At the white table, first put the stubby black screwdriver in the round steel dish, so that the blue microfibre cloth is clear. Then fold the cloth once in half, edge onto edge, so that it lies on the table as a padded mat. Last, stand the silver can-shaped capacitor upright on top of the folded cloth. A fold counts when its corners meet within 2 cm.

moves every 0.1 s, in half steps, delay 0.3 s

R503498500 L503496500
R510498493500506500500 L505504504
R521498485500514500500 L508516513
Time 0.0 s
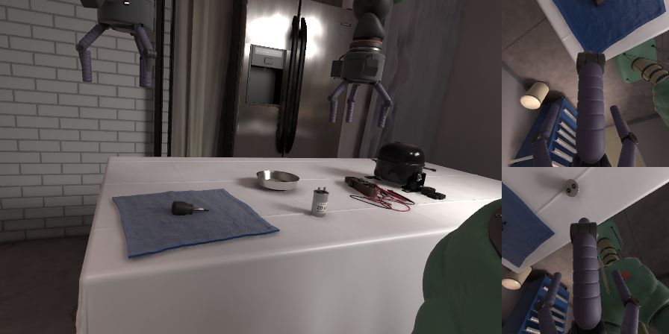C513 R558508416500600500592500538102e622403376 L448499380500600500592500538102e499408315

R534496473500524500500 L516536529
R547496465500534500500 L523556546500502500495
R556496456500540500500 L529576563
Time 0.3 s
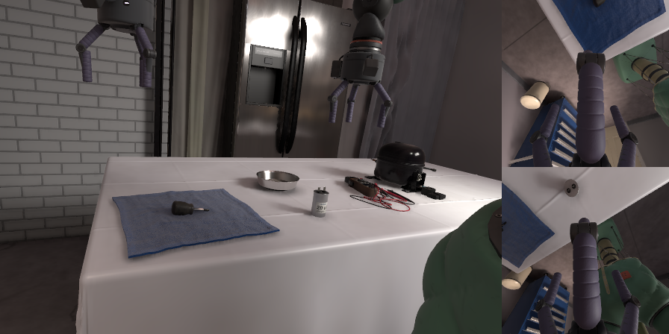C513 R558509416500600500593500537102e623403375 L448499380500600500592500538102e499409315

R560498454500544500500 L532592575502502501490
R563498454500544500500 L536602580502502501500
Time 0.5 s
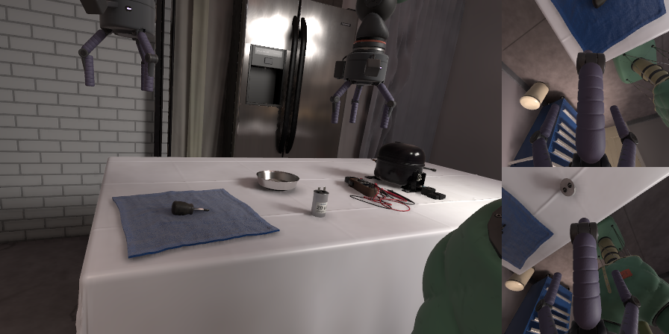C513 R562508413500600500596500528102e626401374 L449504384500600500593500538097e498411318

R564498452500546500500 L536606583502502501488
R559496456500542500500 L536604583
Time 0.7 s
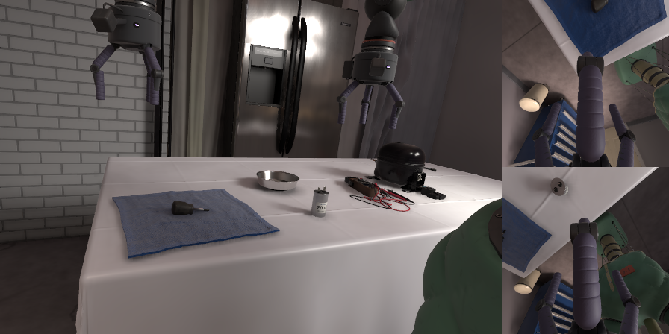C513 R565508411500600500598500520102e629399371 L451509388501600500593500537095e497414323

R551496460500536500500 L536606583502502501489
R538496471500526500500 L536606583502504501500
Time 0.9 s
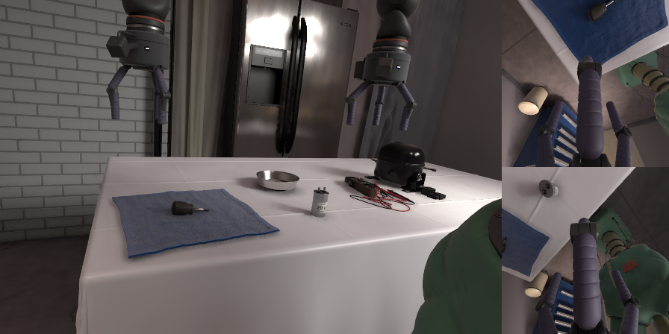C513 R571509406500600500600500505102e633398369 L454519396500600500593500537081e495419329

L536606583502504501494
L534604579
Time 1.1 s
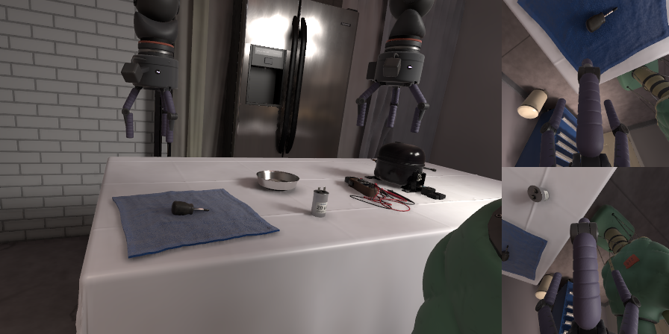C513 R574508404500600500600500496102e637396366 L456526401500600500593500537077e495425335

R505498496 L531602569
L525590555502502501500
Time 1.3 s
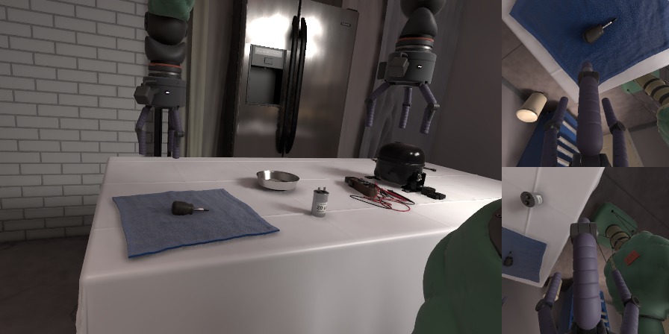C513 R577508401500600500599500488102e639396365 L459536409500600500594500535066e494432341

L519572536
L510548520
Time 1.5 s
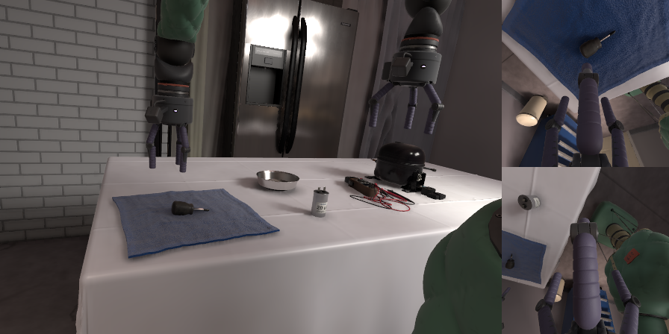C513 R578508401500600500599500487102e639396365 L462545415500600500594500535066e495439347

hold
hold
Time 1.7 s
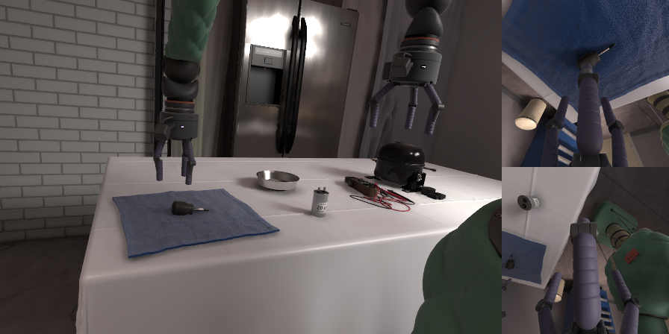C513 R578508401500600500599500487102e639396365 L463552419500600500594500534066e495444351

hold
hold
